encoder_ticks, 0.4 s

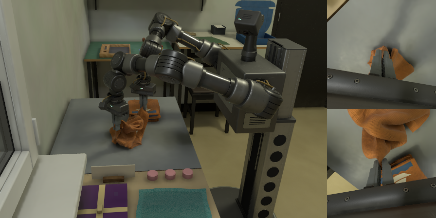R joints 119 13 -114 104 -67 24 -67, 501 -106 128, 0 0 -100, 92 -40 0, 6. L joints 113 0 -121 62 -73 34 13, 628 92 129, 0 0 -100, 67 -74 0, 3. Torso joints 580. Base. Camera 584 1256 770, -12 -89 -43, -99 12 3
3406,2196,751,3231,1287,2316,1289,6,3334,2048,668,2757,1219,2439,2201,3,580,0,0,2048

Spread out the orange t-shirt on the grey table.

3454,2216,751,3233,1274,2368,1189,7,3402,2107,681,2894,1229,2445,2414,0,580,0,0,2048
